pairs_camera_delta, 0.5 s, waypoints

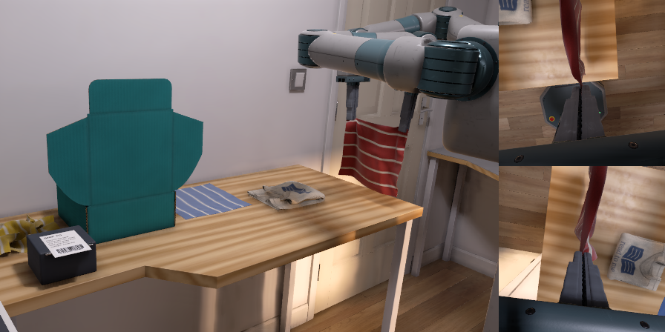R 351 -171 1659, -1 97 22, -75 14 -64, 2. L 486 -120 1511, -11 94 32, 75 -13 65, 2. Base. Camera 547, 6 -96 -27

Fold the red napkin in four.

R: position x=+1 y=+0 z=+0 grip=+3 | L: position x=+0 y=+0 z=+0 grip=+2 | base forward=+0 left=+0 turn_left=+0.0
